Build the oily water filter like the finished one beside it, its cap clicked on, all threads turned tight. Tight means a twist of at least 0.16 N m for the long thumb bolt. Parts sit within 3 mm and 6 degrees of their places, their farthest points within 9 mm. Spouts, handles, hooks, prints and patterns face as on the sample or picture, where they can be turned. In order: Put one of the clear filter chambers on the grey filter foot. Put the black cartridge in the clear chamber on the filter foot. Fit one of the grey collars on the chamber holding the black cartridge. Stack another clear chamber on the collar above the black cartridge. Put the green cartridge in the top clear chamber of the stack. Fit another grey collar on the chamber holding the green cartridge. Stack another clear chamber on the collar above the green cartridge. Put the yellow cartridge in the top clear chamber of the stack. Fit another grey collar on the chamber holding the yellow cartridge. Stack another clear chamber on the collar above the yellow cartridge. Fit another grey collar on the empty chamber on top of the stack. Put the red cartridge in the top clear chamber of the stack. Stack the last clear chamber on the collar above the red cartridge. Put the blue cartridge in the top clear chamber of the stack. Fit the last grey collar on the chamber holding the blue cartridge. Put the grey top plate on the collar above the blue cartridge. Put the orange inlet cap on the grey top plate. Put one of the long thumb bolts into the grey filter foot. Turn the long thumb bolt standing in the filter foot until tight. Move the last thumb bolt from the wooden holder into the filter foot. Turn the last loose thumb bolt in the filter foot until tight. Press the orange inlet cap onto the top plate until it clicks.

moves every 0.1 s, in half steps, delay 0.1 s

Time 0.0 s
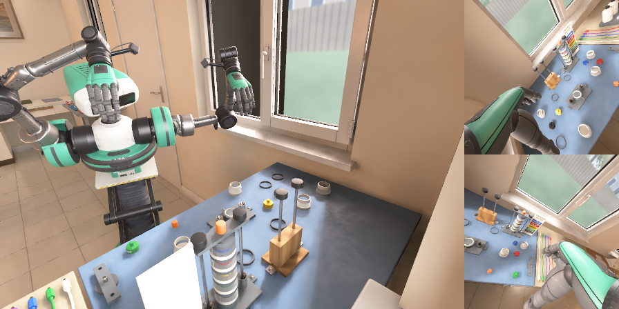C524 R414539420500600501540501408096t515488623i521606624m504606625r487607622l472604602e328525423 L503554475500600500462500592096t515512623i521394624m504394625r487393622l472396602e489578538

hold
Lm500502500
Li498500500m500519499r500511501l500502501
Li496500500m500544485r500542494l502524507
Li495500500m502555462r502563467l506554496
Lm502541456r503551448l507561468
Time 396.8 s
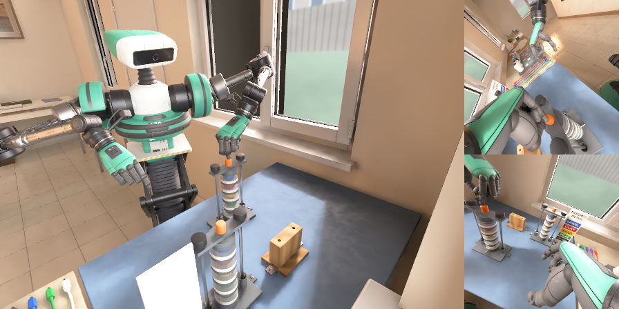C524 R429589404525594522568499427049t515503624i515590625m506544575r490540566l478539559e317561420 L495580425499600499576501565000t521456580i518457623m506457575r490460567l478461560e533520519

Li499493502
L505524506
hold
Li499492503
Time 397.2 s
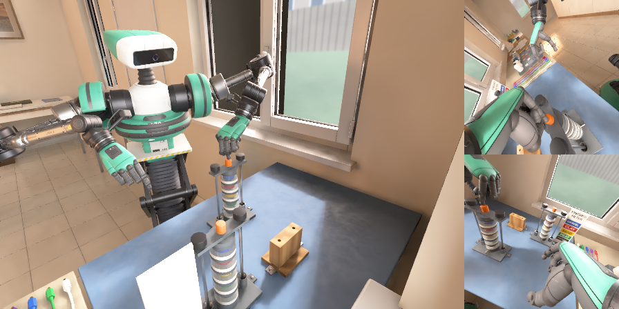C524 R429589404525594522568499427049t515503624i515590625m506544575r490540566l478539559e317561420 L495580425500600499576501565000t521457581i518457623m506457575r490460567l478461560e533520519

Li498492503
hold
L504522504i498490503
L506498503t500499500i498490503
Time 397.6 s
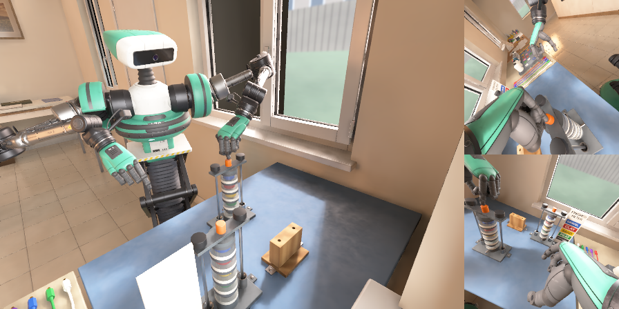C524 R429589404525594522568499427049t515503624i515590625m506544575r490540566l478539559e317561420 L495580425499600499576501565000t521457581i518456623m506457575r490460567l478461560e533520519

L505470506503498500500i498490503
L512438516500490500500i498490503
L524422535499482499500i500499500
L539442562500470497500i501504499
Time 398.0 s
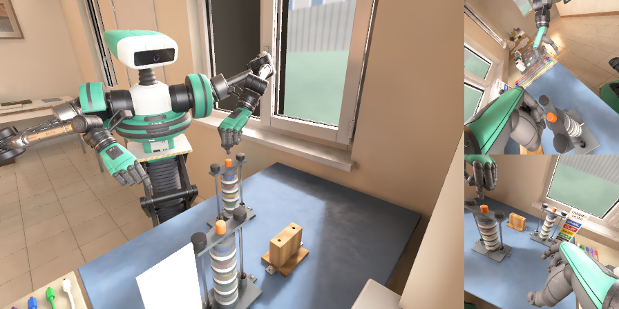C524 R430589403525594523568500427049t515503624i515590625m506544575r490540566l478539559e317561420 L497572427499600500573501568000t521456580i516446626m506457575r490460567l478461560e532520522

L551468581501460499500i501506498
L555484585501458501500
L552488579501458501500e500684545
L551490578501458499500i500501500e483666523
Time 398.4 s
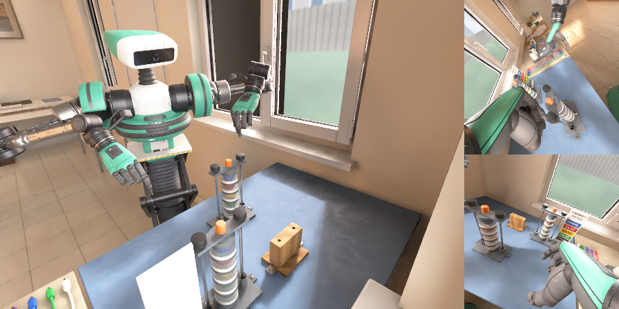C524 R429589404525594522568499427049t515503624i515590625m506544575r490540566l478539559e317561420 L507566443499600499553502585000t521456580i517452624m506457575r490460567l478461560e534540540

L555488585503454497500i500502500
L559486592503452497500i500501500
L551490581504458499500
L537494556504472499500i500499500
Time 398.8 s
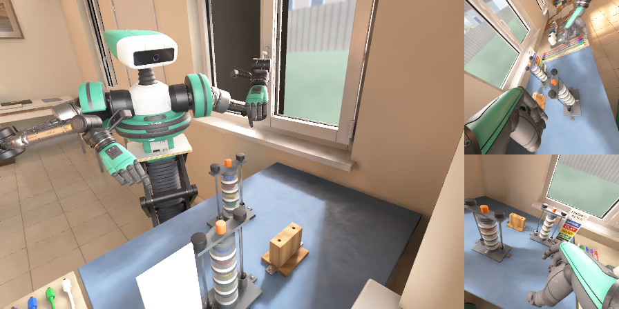C524 R429589404525594523568499427049t515503624i515590625m506544575r490540566l478539559e317561420 L518563460500600498523502597000t521456580i517453624m506457575r490460567l478461560e529571544

L520496528504486499500
L509498510503494500500
hold
L499500501i500498501
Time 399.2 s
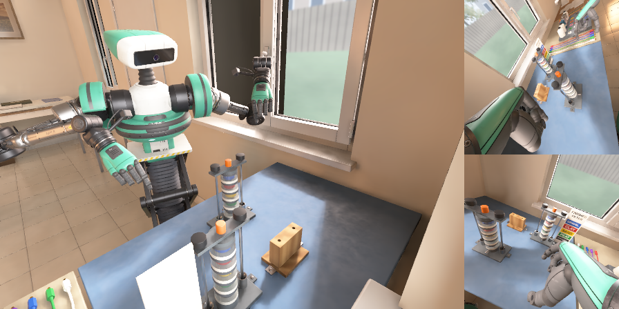C524 R429589404525594523568500427049t515503624i515590625m506544575r490540566l478539559e317561420 L522563466499600500513500599000t521456580i518454624m506457575r490460567l478461560e526577545

L499500501
hold
hold
Lt500500505i499493502
Lt498505524i497476504
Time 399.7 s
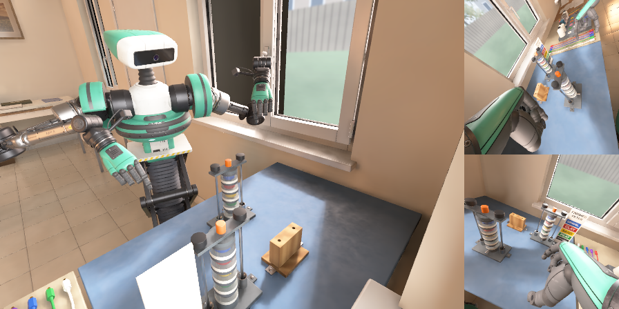C524 R429589404525594523568500427049t515503624i515590625m506544575r490540566l478539559e317561420 L522563466499600500513500599000t521456581i518452625m506457575r490460567l478461560e526577545

Lt496527541i497457502
Lt495551536i499452498
Lt496548519i500462495l501500500
Lt498532502
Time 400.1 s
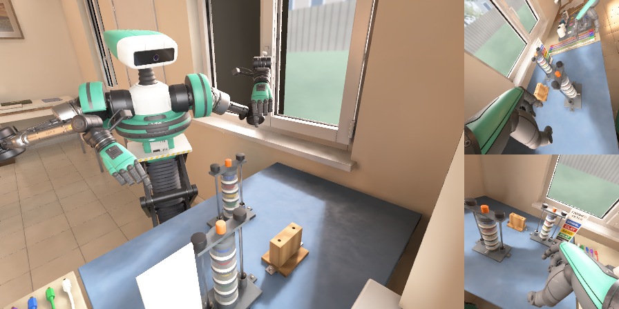C524 R429589404525594522568500427049t515503624i515590625m506544575r490540566l478539559e317561420 L522563466499600500513500599042t516491624i515409628m506457575r490460567l478461560e526577545

Lt499513498
hold
hold
hold
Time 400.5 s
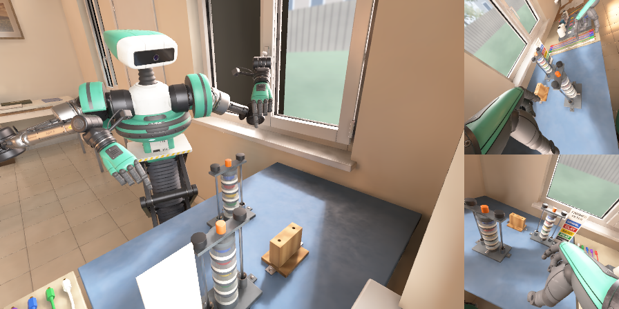C524 R429589404525594523568500427049t515503624i515590625m506544575r490540566l478539559e317561420 L522563466499600500513500599069t515512623i515399625m506457575r490460567l479461560e526577545

hold
hold
hold
hold
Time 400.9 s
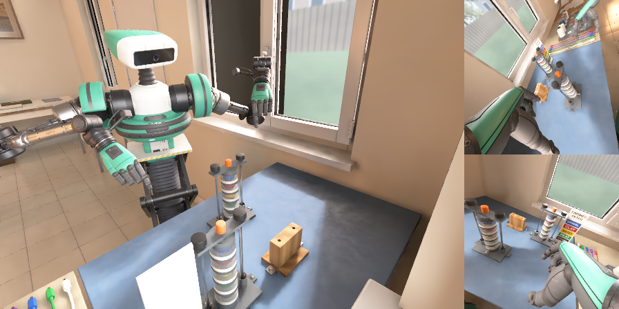C524 R429589404525594523568500427049t515503624i515590625m506544575r490540566l478539559e317561420 L522563466499600500513500599069t515512623i515399625m506457575r490460567l479461560e526577545

hold
hold
hold
hold
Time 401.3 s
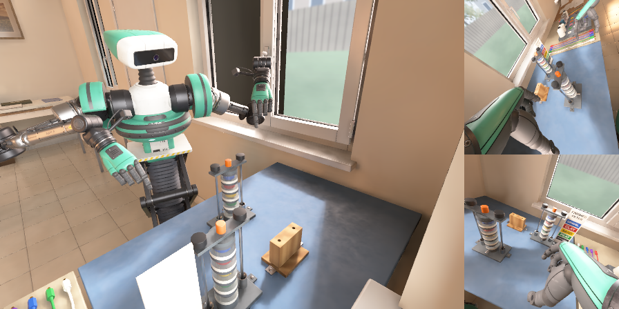C524 R429589404525594523568500427049t515503624i515590625m506544575r490540566l478539559e317561420 L522563466499600500513500599069t515512623i515399625m506457575r490460567l479461560e526577545

done
